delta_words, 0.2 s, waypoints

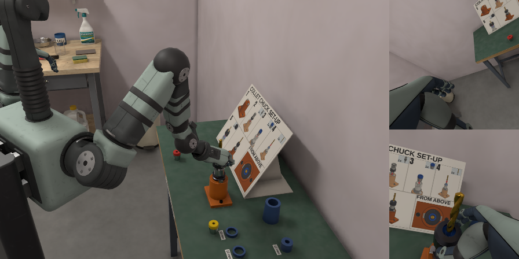R 90 730 1009, 9 82 56, 99 0 -16, 43, tips 11 11 104, 20 67 106, 5 67 105, -9 36 47. L -568 523 1285, 0 100 0, -63 0 -77, 81, tips 13 10 103, 18 -89 104, 3 -89 105, -11 -90 102. Base. Camera 895, 0 51 86, 100 -1 0

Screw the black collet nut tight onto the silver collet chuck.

R left 1 down 1 away 3 cw 18 close 15t503522497i499490499m500491498r500500500 L right 0 tipaway 0 B500500500
